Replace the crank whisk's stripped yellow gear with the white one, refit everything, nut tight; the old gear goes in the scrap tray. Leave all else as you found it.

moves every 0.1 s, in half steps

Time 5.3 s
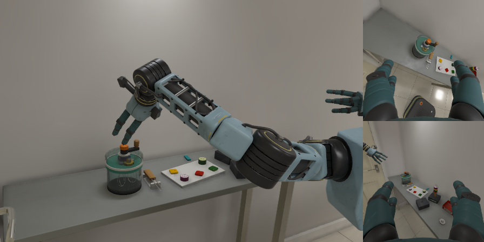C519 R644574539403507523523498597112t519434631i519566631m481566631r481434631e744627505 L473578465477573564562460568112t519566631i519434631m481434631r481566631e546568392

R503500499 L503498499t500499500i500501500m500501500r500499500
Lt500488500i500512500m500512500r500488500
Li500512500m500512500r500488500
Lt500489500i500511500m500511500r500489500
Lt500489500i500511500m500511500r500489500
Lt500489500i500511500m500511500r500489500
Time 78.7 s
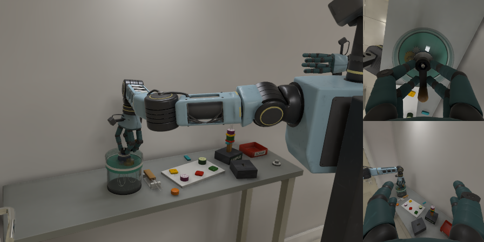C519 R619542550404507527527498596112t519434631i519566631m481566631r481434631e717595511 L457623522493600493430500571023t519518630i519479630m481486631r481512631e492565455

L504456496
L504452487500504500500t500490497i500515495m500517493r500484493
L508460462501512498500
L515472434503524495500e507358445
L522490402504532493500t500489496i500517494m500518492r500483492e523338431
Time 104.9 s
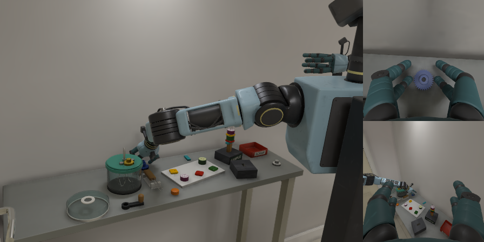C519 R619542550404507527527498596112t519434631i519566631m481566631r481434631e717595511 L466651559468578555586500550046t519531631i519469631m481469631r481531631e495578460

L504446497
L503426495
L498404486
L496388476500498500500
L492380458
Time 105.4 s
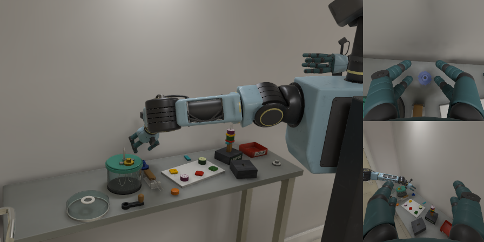C519 R619542550404507527527498596112t519434631i519566631m481566631r481434631e717595511 L466633557468577555586500551046t519531631i519469631m481469631r481531631e492568455

L491384442500496500500
L487394424500496500500e505378442
L485406410500494500500e518376433
L480422396500494500500
L479436386500494500500
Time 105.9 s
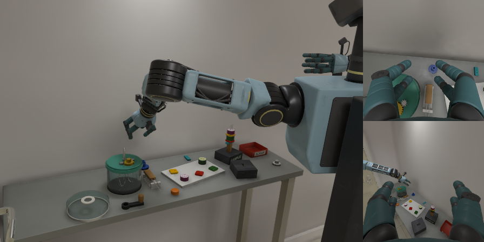C519 R619542550404507527527498596112t519434631i519566631m481566631r481434631e717595511 L463614542466577554584500553046t519531631i519469631m481469631r481531631e494542442

L477456381498494499500
L477474381498492499500
L480500396
L484520416500494500500
L491530446
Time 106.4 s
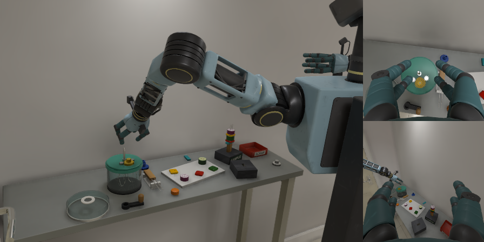C519 R619542550404507527527498596112t519434631i519566631m481566631r481434631e717595511 L458611518463577552582500557046t519531631i519469631m481469631r481531631e503526431

L496528471
L501518489
hold
hold
hold
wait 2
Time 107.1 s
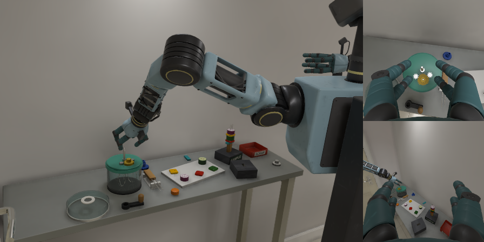C519 R619542550404507527527498596112t519434631i519566631m481566631r481434631e717595511 L458614516463577552582500558046t519531631i519469631m481469631r481531631e503527430

L501510498t500495500i500505500m500505500r500495500
L501526498
L501544498t500495500i500505500m500505500r500495500
L501552498501500498500t500499500i500502500m500502500r500498500
L501548498t500494499i500509498m500510498r500491498
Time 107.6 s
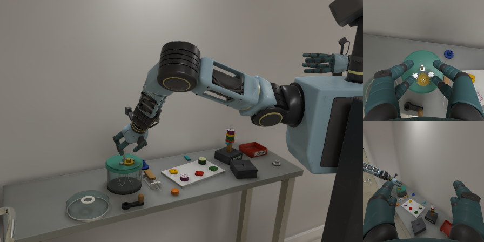C519 R619542550404507527527498596112t519434631i519566631m481566631r481434631e717595511 L458619516463577552582500558036t519526631i519473631m481474631r481526631e501532430

L501536498t500499500i500501500m500501500r500499500
L504522497t500492498i500511497m500511497r500489497
Lt500501501i500499501m500498501r500502501
Li500498501
Lt500504501m500495501
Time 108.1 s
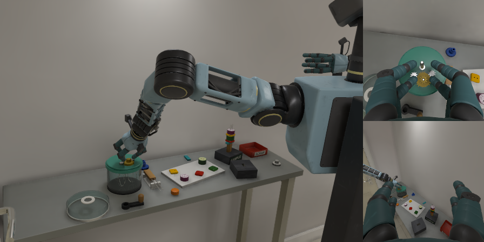C519 R619542550404507527527498596112t519434631i519566631m481566631r481434631e717595511 L458625516464577552582500558028t519522631i519479631m481479631r481522631e499536430

hold
Lm500506500r500494500
Lm500506501
Lr500494500
Lm500506500r500494500
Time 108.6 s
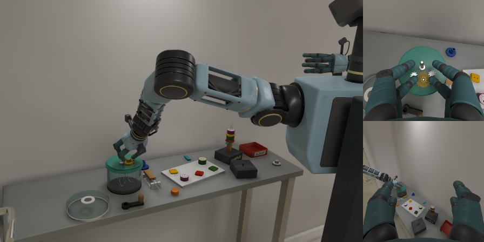C519 R619542550404507527527498596112t519434631i519566631m481566631r481434631e717595511 L458625516464577552582500558032t519524631i519476631m481482632r481518631e499536430

hold
hold
hold
hold
hold
